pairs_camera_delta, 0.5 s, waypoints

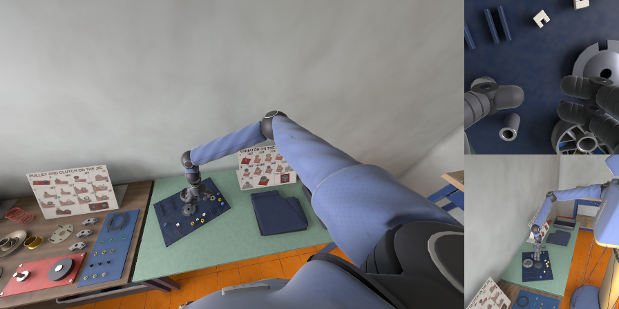R -202 296 989, 1 72 69, -96 20 -21, 36, tips 0 -30 159, 15 28 160, -15 28 160. Base. Camera 1733, 0 -72 -69

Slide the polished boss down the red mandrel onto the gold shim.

position x=+19 y=-56 z=+64 rotation rx=+0.0 ry=+7.2 rz=+6.9 grip=-1 thumb thumb_x=+0 thumb_y=+0 thumb_z=+0 index index_x=+0 index_y=+0 index_z=+0 middle middle_x=+0 middle_y=+0 middle_z=+0 | base forward=+0 left=+0 turn_left=+0.0
